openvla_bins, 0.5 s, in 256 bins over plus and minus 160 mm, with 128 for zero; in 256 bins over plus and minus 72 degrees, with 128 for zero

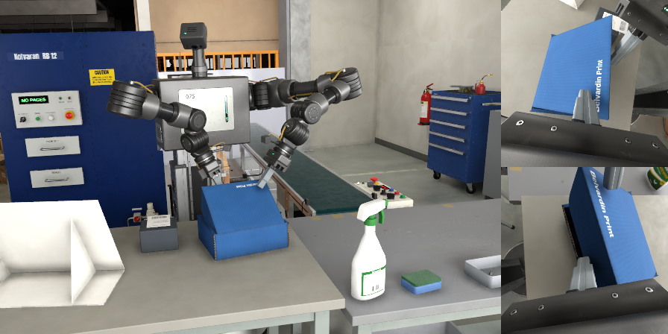R -91 90 1519, 47 87 13, 27 -1 -96, 0. L 36 57 1485, -55 84 1, -29 -21 93, 0. Base. Camera 626, -3 -97 -23

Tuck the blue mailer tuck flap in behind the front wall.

124 153 139 128 128 128 1 125 156 151 128 128 128 0 128 128 128
